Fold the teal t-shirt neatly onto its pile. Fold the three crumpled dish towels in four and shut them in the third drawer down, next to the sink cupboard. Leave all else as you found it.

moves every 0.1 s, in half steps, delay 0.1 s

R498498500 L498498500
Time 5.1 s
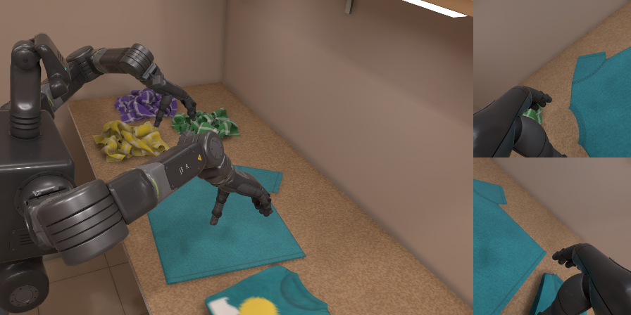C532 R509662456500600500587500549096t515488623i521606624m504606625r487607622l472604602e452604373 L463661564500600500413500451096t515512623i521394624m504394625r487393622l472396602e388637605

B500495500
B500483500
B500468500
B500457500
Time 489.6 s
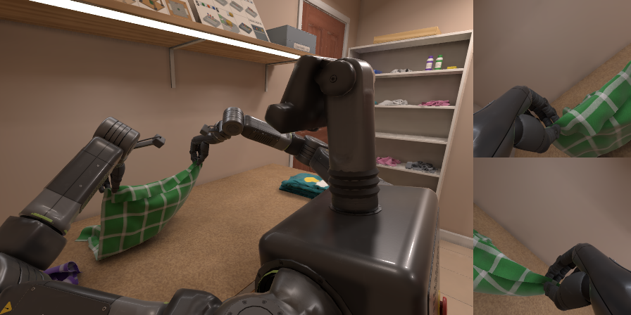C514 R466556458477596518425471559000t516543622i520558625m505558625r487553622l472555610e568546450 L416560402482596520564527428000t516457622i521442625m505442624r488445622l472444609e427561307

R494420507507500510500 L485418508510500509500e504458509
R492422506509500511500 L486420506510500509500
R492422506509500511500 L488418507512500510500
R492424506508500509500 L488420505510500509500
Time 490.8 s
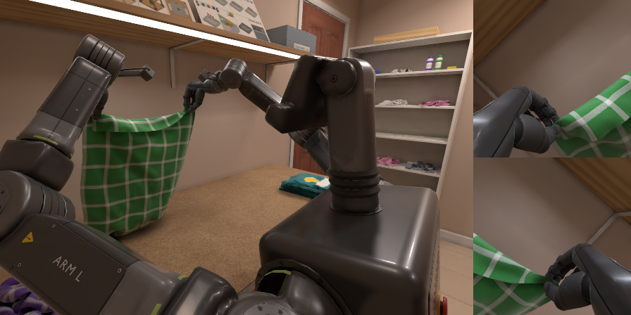C514 R459508464458584533433446552000t516543622i520558625m505558625r487553622l472555610e561527443 L407510407465585540557553437000t516457622i521442625m505442624r488445622l472444609e433538316

R496440501506500508500 L495440503508500509500
R496444501506500508500 L496442501509500507500e515464504
R498446501506500508500 L496442501509500507500e516468509
R498450501506500508500 L496446499507500506500e517474513
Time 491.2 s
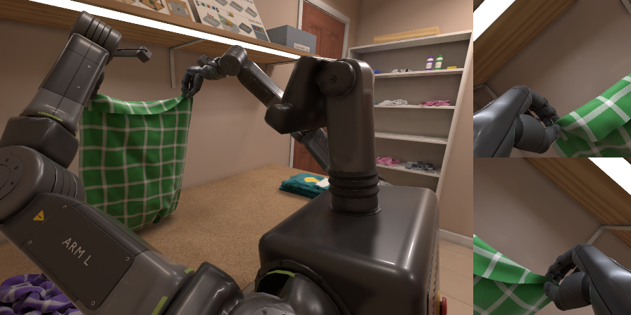C514 R458496465453581536436441550000t516543622i520558625m505558625r487553622l472555610e557523439 L405497408461581544554559440000t516457622i521442625m505442624r488445622l472444609e436530318

R498450501506500508500 L498448501507500506500e518472509
R498454501505500505500 L498450501507498506500
R496454499505500505500 L496452501507498506500
R498454499507500506500 L496454499507500506500
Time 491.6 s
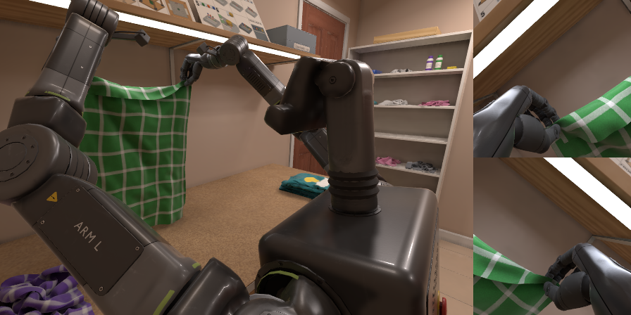C514 R457486466450577539439436547000t516543622i520558625m505558625r487553622l472555610e554518436 L404486409457577547551564443000t516457622i521442625m505442624r488445622l472444609e440524320

R498458499505500505500 L498458499505500505500
R500474500 L501472498503500503500
R501490498501500502500 L502490499
L501498498502500501500
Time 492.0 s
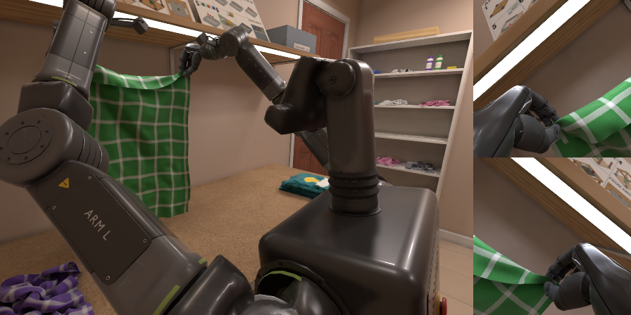C514 R456479466447575541441433546000t516543622i520558625m505558625r487553622l472555610e552515432 L403479410455575549550567444000t516457622i521442625m505442624r488445622l472444609e444519322

L501498498
hold
hold
hold
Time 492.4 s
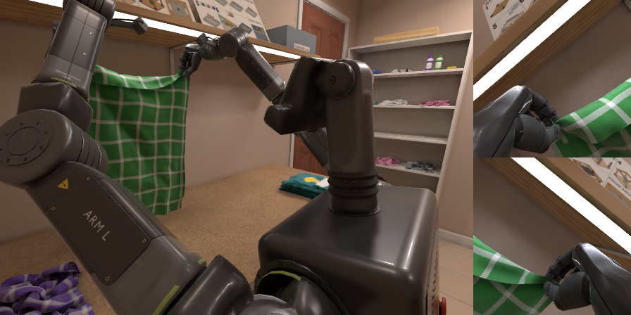C514 R456479467447574541441433545000t516543622i520558625m505558625r487553622l472555610e552515432 L403479410455574550550567445000t516457622i521442625m505442624r488445622l472444609e444520321

hold
hold
hold
hold
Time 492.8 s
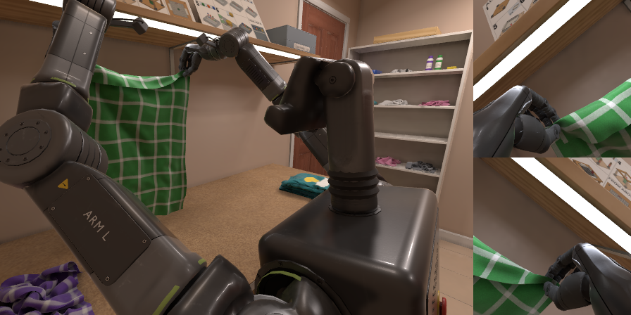C514 R456479467447574541441433545000t516543622i520558625m505558625r487553622l472555610e552515432 L403479410455574550549567445000t516457622i521442625m505442624r488445622l472444609e444520321

hold
hold
hold
hold
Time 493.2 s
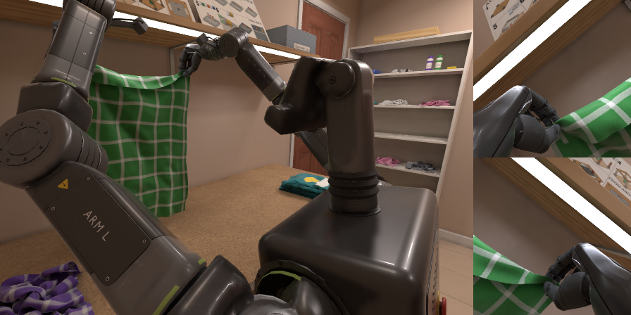C514 R456479467447574541441433545000t516543622i520558625m505558625r487553622l472555610e552515432 L403479410455574550549567445000t516457622i521442625m505442624r488445622l472444609e444520321

hold
hold
hold
hold
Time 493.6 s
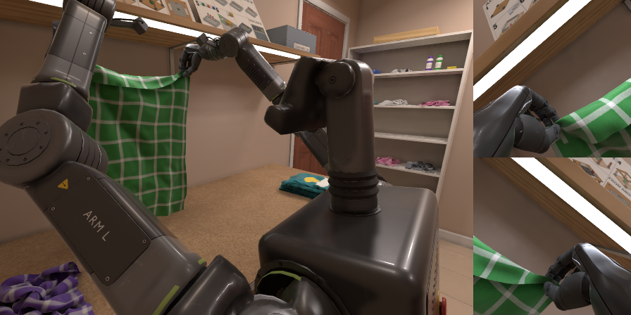C514 R456479467447574541441433545000t516543622i520558625m505558625r487553622l472555610e552515432 L403479410455574550549567445000t516457622i521442625m505442624r488445622l472444609e444520321

hold
hold
hold
hold
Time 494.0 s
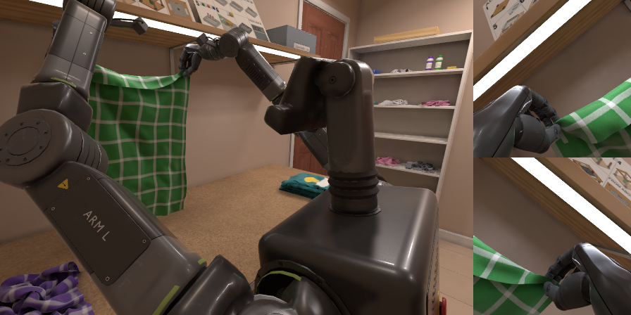C514 R456479467447574541441433545000t516543622i520558625m505558625r487553622l472555610e552515432 L403479410455574550549567445000t516457622i521442625m505442624r488445622l472444609e444520321

hold
hold
hold
hold
hold
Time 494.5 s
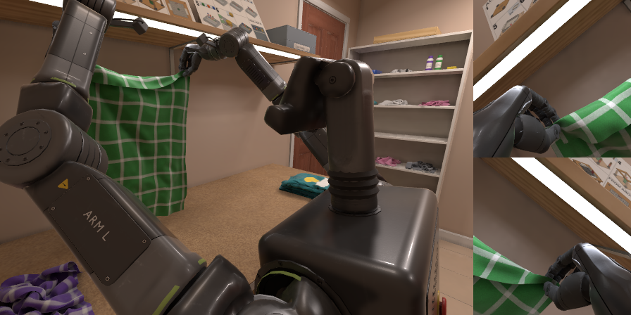C514 R456479467447574541441433545000t516543622i520558625m505558625r487553622l472555610e552515432 L403479410455574550549567445000t516457622i521442625m505442624r488445622l472444609e444520321

hold
hold
hold
hold
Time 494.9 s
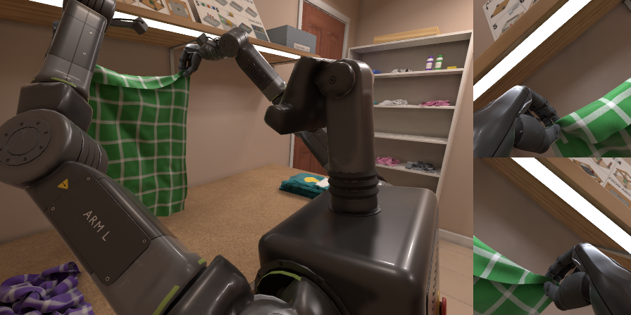C514 R456479467447574541441433545000t516543622i520558625m505558625r487553622l472555610e552515432 L403479410455574550549567445000t516457622i521442625m505442624r488445622l472444609e444520321

hold
hold
hold
hold
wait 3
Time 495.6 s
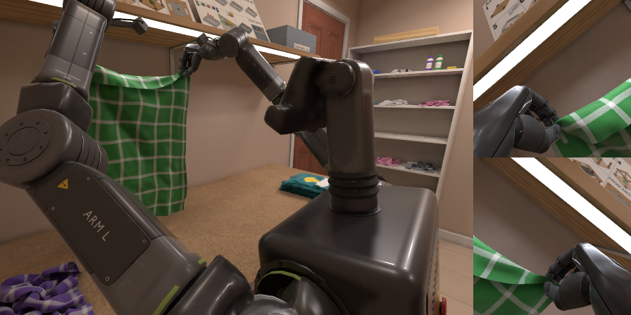C514 R456479467447574541441433545000t516543622i520558625m505558625r487553622l472555610e552515432 L403479410455574550549567445000t516457622i521442625m505442624r488445622l472444609e444520321

hold
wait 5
B499498500
B496491498
B491481497
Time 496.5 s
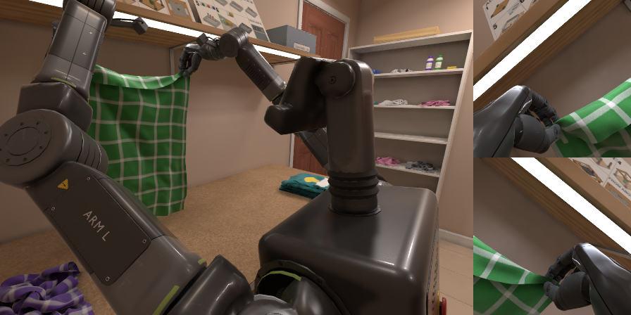C514 R456479467447574541441433545000t516543622i520558625m505558625r487553622l472555610e552515432 L403479410455574550550567445000t516457622i521442625m505442624r488445622l472444609e444520322

B486471496
B482463494
B478455492
B475449492
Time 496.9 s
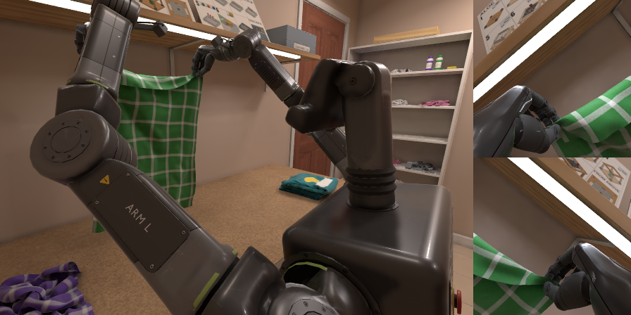C514 R470479473448574542442433546000t516543622i520558625m505558625r487553622l472555610e566515438 L416479416456574551549567444000t516457622i521442625m505442624r488445622l472444609e456519328

B473445492
B471442491
B471441491
B471441491
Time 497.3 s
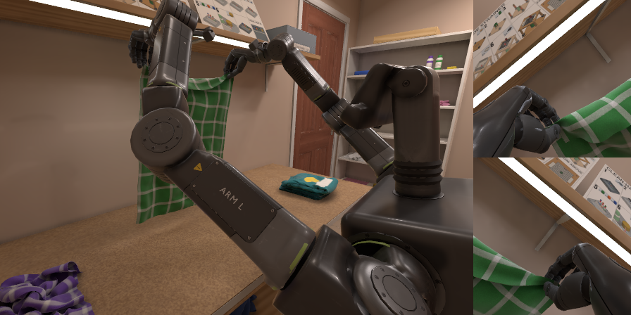C514 R498479484449574543443433548000t516543622i520558625m505558625r487553622l472555610e593515447 L443479430457574552547567443000t516457622i521442625m505442624r488445622l472444609e481519340

B472443491
B474447491
B476452492
B480459494
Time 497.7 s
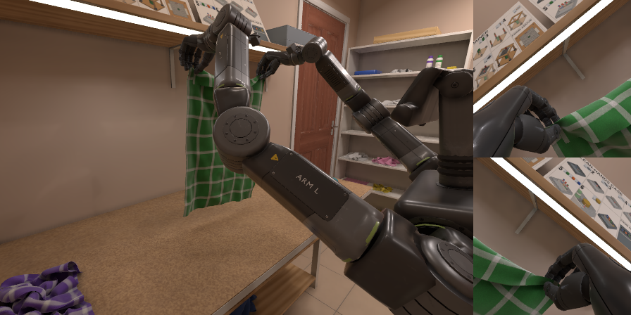C514 R529479497450574544444433549000t516543622i520558625m505558625r487553622l472555610e622515456 L473479444458574553546567441000t516457622i521442625m505442624r488445622l472444609e507520352

B483466495
B488475496
B493486497
B498495499
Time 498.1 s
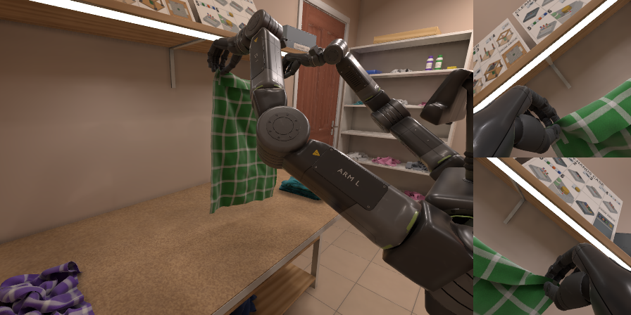C514 R549479503450574545445433550000t516543622i520558625m505558625r487553622l472555610e640515461 L491479451459574553545567441000t516457622i521442625m505442624r488445622l472444609e523520359

hold
hold
hold
hold
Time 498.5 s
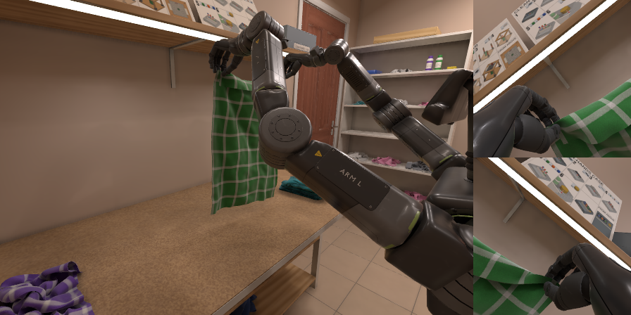C514 R548480503451574545445433550000t516543622i520558625m505558625r487553622l472555610e641515461 L490480451460574553545567441000t516457622i521442625m505442624r488445622l472444609e524520360

hold
hold
hold
hold
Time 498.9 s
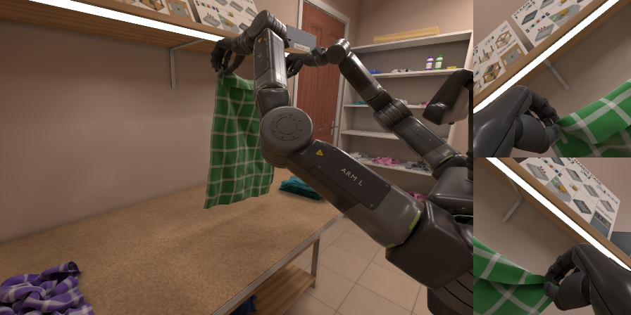C514 R550479504451574545445433550000t516543622i520558625m505558625r487553622l472555610e642515461 L492479452459574553545567441000t516457622i521442625m505442624r488445622l472444609e525519360

hold
hold
hold
hold
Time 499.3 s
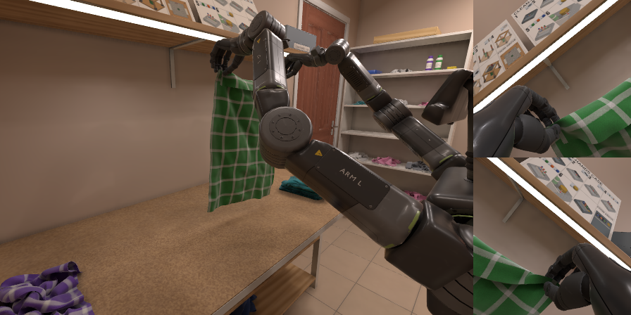C514 R549479504451574545445433550000t516543622i520558625m505558625r487553622l472555610e642515461 L491479452460574553545567441000t516457622i521442625m505442624r488445622l472444609e525520360

hold
hold
hold
hold
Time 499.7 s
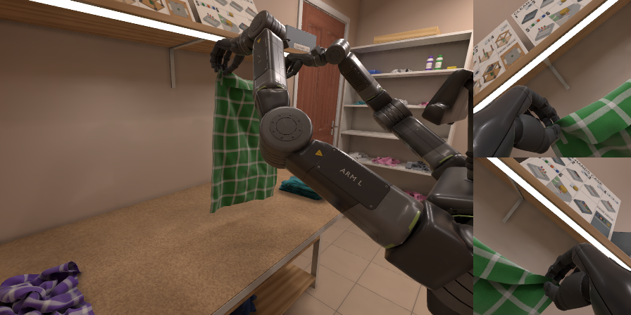C514 R549479504451574545445433550000t516543622i520558625m505558625r487553622l472555610e642515461 L492479452460574553545567441000t516457622i521442625m505442624r488445622l472444609e525520360

hold
hold
hold
hold
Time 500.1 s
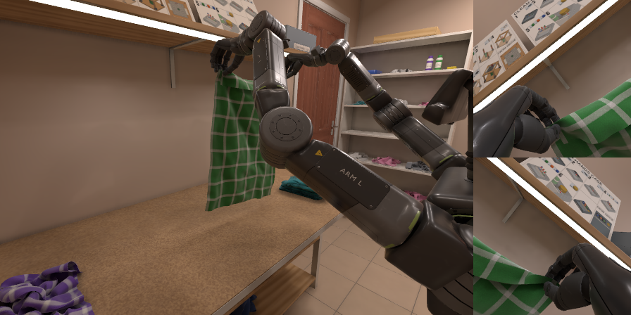C514 R549479504451574545445433550000t516543622i520558625m505558625r487553622l472555610e642515461 L492479452460574553545567441000t516457622i521442625m505442624r488445622l472444609e525520360

hold
hold
hold
hold
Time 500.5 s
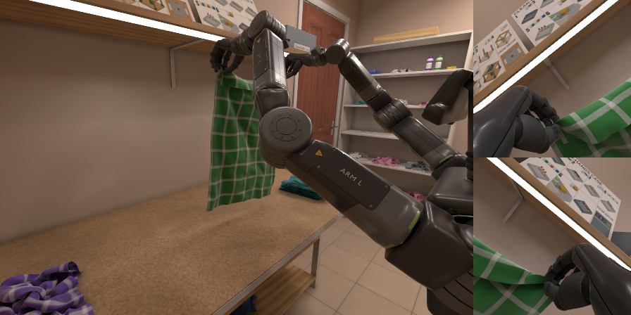C514 R549479504451574545445433550000t516543622i520558625m505558625r487553622l472555610e642515461 L492479452460574553545567441000t516457622i521442625m505442624r488445622l472444609e525520360

hold
hold
hold
hold
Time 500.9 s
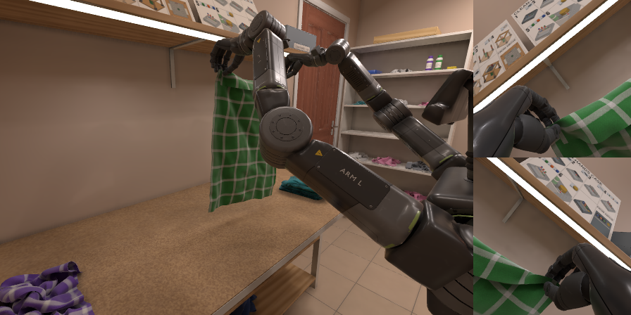C514 R549479504451574545445433550000t516543622i520558625m505558625r487553622l472555610e642515461 L492479452460574553545567441000t516457622i521442625m505442624r488445622l472444609e525520360

hold
hold
hold
hold
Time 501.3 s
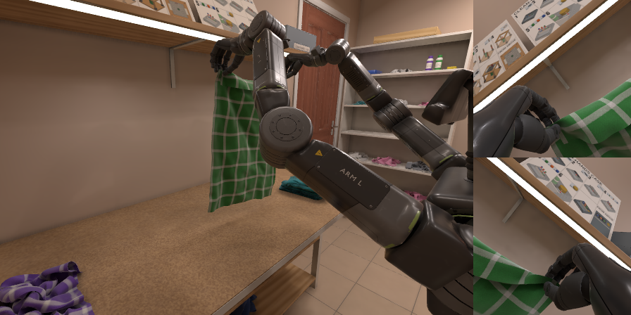C514 R549479504451574545445433550000t516543622i520558625m505558625r487553622l472555610e642515461 L492479452460574553545567441000t516457622i521442625m505442624r488445622l472444609e525520360

hold
hold
hold
hold
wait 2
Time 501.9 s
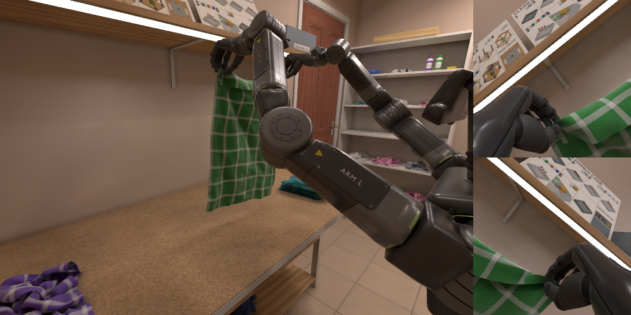C514 R549479504451574545445433550000t516543622i520558625m505558625r487553622l472555610e642515461 L492479452460574553545567441000t516457622i521442625m505442624r488445622l472444609e525520360

hold
hold
hold
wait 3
R495500503 L498508501
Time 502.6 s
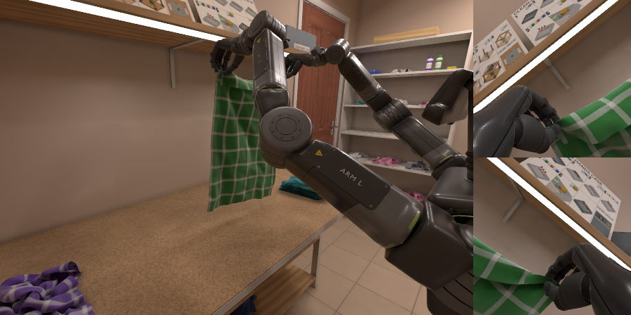C514 R549479504451574545445433550000t516543622i520558625m505558625r487553622l472555610e642515461 L492479452460574553545567441000t516457622i521442625m505442624r488445622l472444609e525520360

R490502507 L492518506500498500500
R482504513500498500500 L487526511
R479502515 L485528515500498500500
R479502515 L485530515
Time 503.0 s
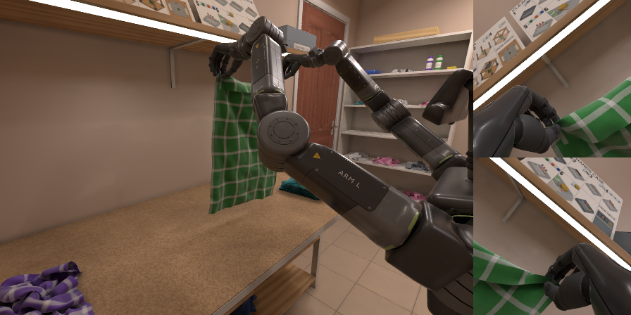C514 R547480506451574545445433550000t516543622i520558625m505558625r487553622l472555610e639515461 L490483453459574553545567441000t516457622i521442625m505442624r488445622l472444609e523522361

R482502513 L488530513500498500500
R484502512500498500500 L489526509
R489502509 L491520508
R495500505 L495510505
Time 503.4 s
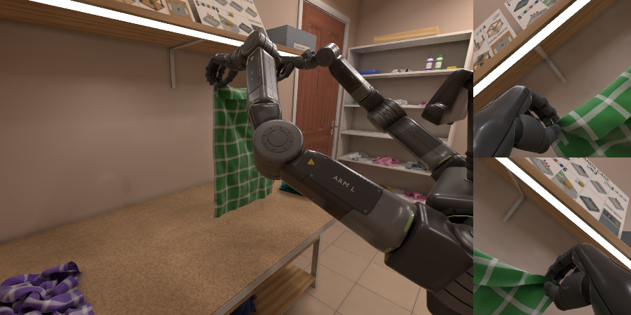C514 R542481509450575544444434550000t516543622i520558625m505558625r487553622l472555610e634515458 L487490457458574552546567441000t516457622i521442625m505442624r488445622l472444609e522526362

L500502500
hold
hold
L501498496500498500500
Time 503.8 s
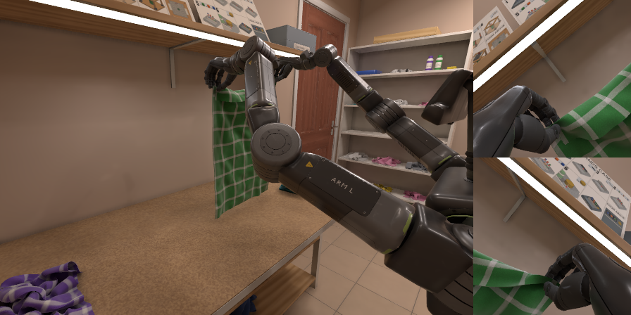C514 R541481510450575544444433549000t516543622i520558625m505558625r487553622l472555610e633515458 L486491458458574552546567442000t516457622i521442625m505442624r488445622l472444609e521527362

L501498498
hold
hold
R509514490499500498500 L509514490499500498500
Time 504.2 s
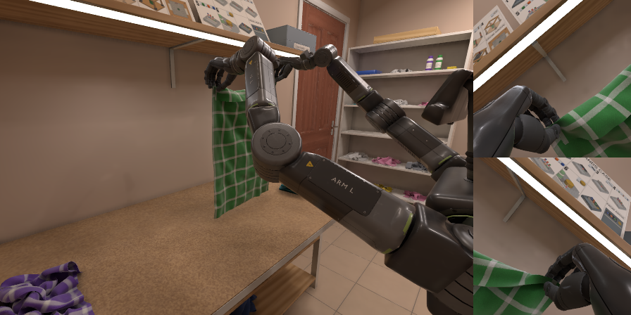C514 R541482510450575544444433549000t516543622i520558625m505558625r487553622l472555610e633515458 L486492458458574552547567442000t516457622i521442625m505442624r488445622l472444609e521527362

R516530482497500497500 L515530484497500497500
R520536483497500497500 L518536480495500496500
R520536481495500495500 L521534479495500496500
R521536477493500494500 L521534477493500494500
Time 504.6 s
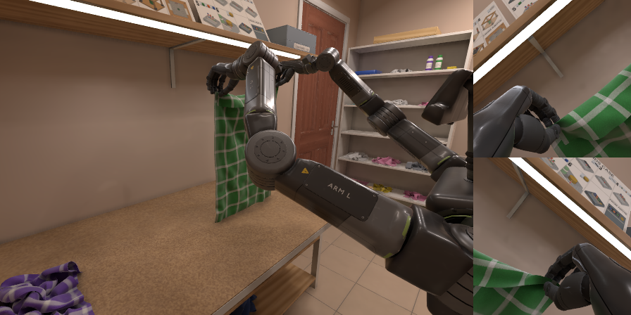C514 R544487508451576543443435551000t516543622i520558625m505558625r487553622l472555610e638519463 L488497455459576550548565440000t516457622i521442625m505442624r488445622l472444609e518531360

R522536473495500495500 L522538475493500494500
R525538472496498493500e532514518 L525538472493502494500e484520477
R527540470494498492500 L527540470493502494500e482516476
R532540468493500494500 L532540468493500494500
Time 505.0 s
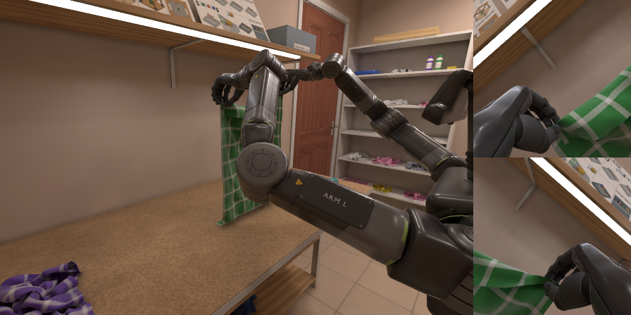C514 R548496503455580540440440553000t516543622i520558625m505558625r487553622l472555610e645523467 L493506450462580547550560438000t516457622i521442625m505442624r488445622l472444609e514536355

R533544466491500493500 L535542466493500494500
R535546464492500491500 L533546464491500493500
R536546460493500490500 L536548462490500493500
R539546459492500491500 L539548459490500493500
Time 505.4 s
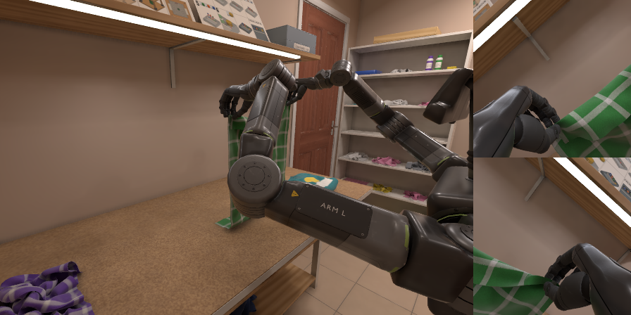C514 R555506496459584536437445555000t516543622i520558625m505558625r487553622l472555610e653527471 L500516443466584543552555435000t516457622i521442625m505442624r488445622l472444609e510541350

R541548458492500491500 L542548456491500493500
R542550456493500490500 L542548456491500493500
R542550454493500490500 L542550456490500493500
R542550454492500491500 L542550456490500491500
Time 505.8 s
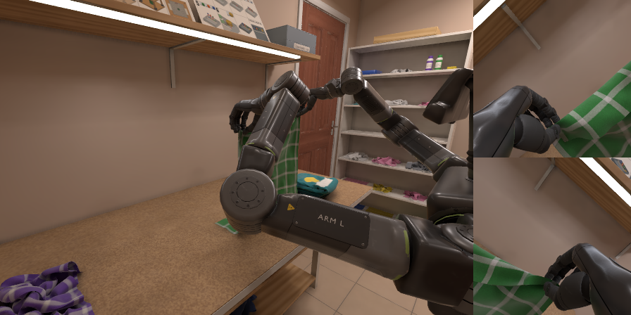C514 R564517486464588532434452558000t516543622i520558625m505558625r487553622l472555610e660531474 L509527434470588538555548432000t516457622i521442625m505442624r488445622l472444609e507547345

R542548456492500491500e532512505 L542548454490500491500e490514476
R542546456492498491500e530510503 L542546456490502493500
R542544456492498491500e529510502 L542546456491500493500
R540544455492500491500 L542544456491500493500e494500471
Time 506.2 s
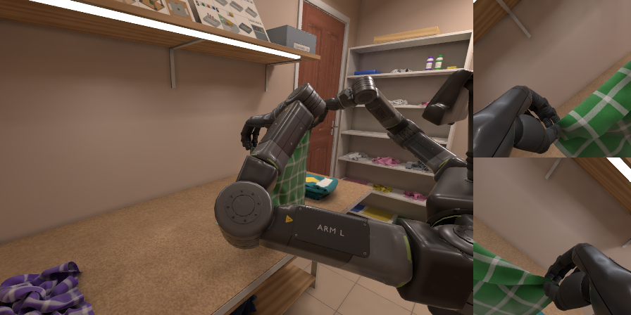C514 R573528477469591527432459560000t516543622i520558625m505558625r487553622l472555610e668535475 L518538424475592531557540428000t516457622i521442625m505442624r488445622l472444609e505550340

R539544457492500491500 L539542457491500493500e495482461
R539542459492500491500 L537540459491500493500e496482463
R536536462494500492500 L536536462491500493500e499480468
R534534462494500492500 L535534464491500493500e498482470
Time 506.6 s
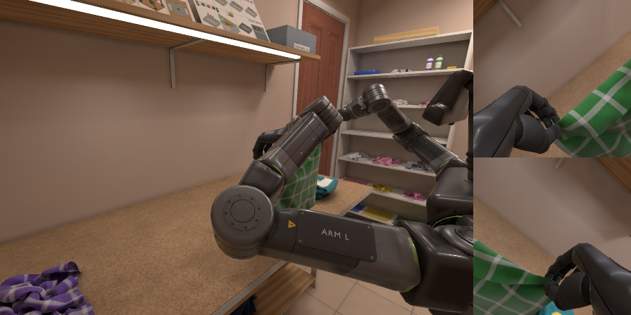C514 R582539468475594522429467563000t516543622i520558625m505558625r487553622l472555610e674537475 L526549415479594526559534427000t516457622i521442625m505442624r488445622l472444609e504549333

R533532464494500492500 L533532464493500494500e500490479
R532530468493500494500 L531532465493500494500e501490482
R530528469495500495500 L530528469493502496500e499490481
R528526468495500495500 L529524471495502496500e500492485
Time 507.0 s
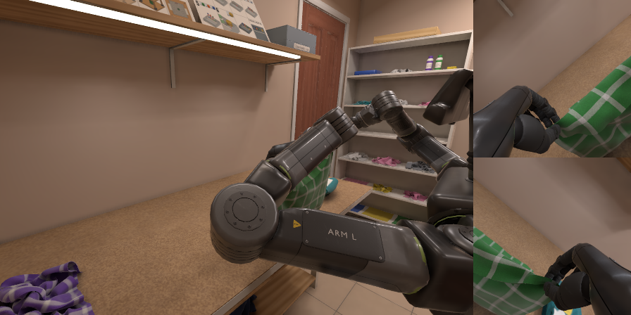C514 R589546460479596518428473564000t516543622i520558625m505558625r487553622l472555610e678539475 L534556407483596521561527425000t516457622i521442625m505442624r488445622l472444609e504546327

R527524470495500495500 L529524471495500496500e501488488
R527524472495500495500 L527524470495500496500e502484484
R524520474497500495500 L524520474495500496500e501488488
R516512482 L515512484497500497500e500496494
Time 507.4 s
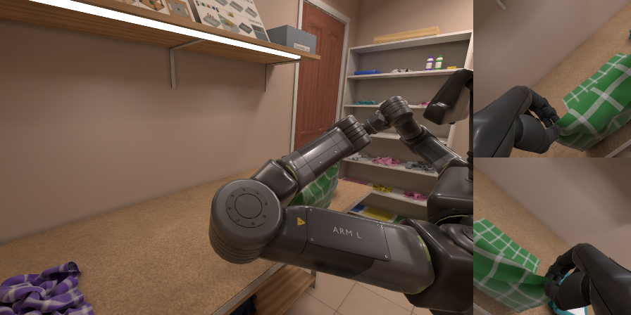C514 R594551454482597515427477565000t516543622i520558625m505558625r487553622l472555610e681539475 L539562402485597518561523424000t516457622i521442625m505442624r488445622l472444609e504543324

R506502493499500498500
L501498498
hold
hold
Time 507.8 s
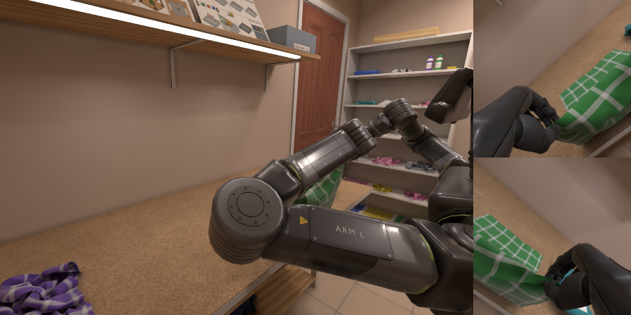C514 R597554452485598514427479565000t516543622i520558625m505558625r487553622l472555610e681539475 L542564399487598516561521424000t516457622i521442625m505442624r488445622l472444609e504543323

hold
hold
hold
hold
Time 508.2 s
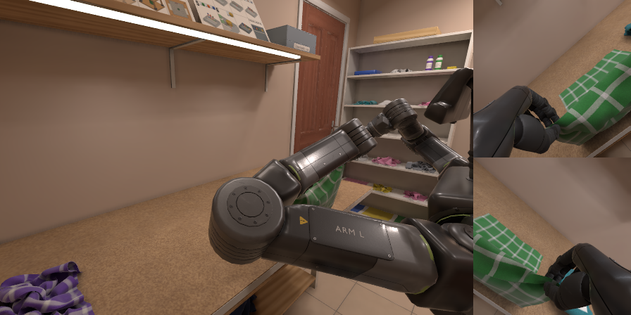C514 R597554452485598514427480565000t516543622i520558625m505558625r487553622l472555610e681539475 L542564399487598516561521424000t516457622i521442625m505442624r488445622l472444609e504543323

R501498498
hold
hold
hold
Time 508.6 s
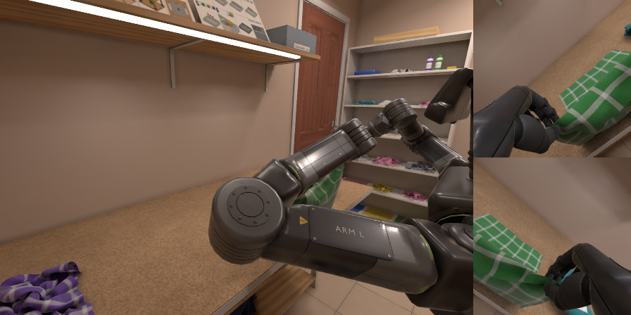C514 R597554452485598514427480565000t516543622i520558625m505558625r487553622l472555610e681539475 L542564399487598516561521424000t516457622i521442625m505442624r488445622l472444609e504543323

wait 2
R493506509 L494506507
R484514520498500499500 L487512517499500498500
R480518526 L483516522
R478520527499500498500 L483516522498500499500
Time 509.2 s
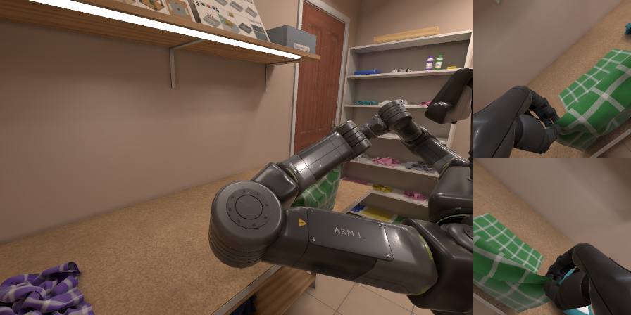C514 R595556455485598513427481565000t516543622i520558625m505558625r487553622l472555610e681541475 L540566401488598516561520423000t516457622i521442625m505442624r488445622l472444609e504544324

R478520527499500498500 L481516522498500499500
R476520526 L479516521499500498500
R475520528498500499500 L479518523
R472520532 L476518524498500499500
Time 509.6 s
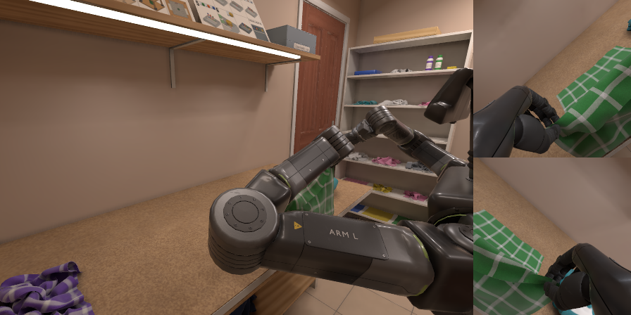C514 R589561461487598512426482565000t516543622i520558625m505558625r487553622l472555610e679544476 L535570407489598514561518423000t516457622i521442625m505442624r488445622l472444609e503548325

R470522533501500498500 L473520528
R465522536 L473520530
R462522537500500500500 L470520531501500498500
R462522539498500499500 L468520532e500512508
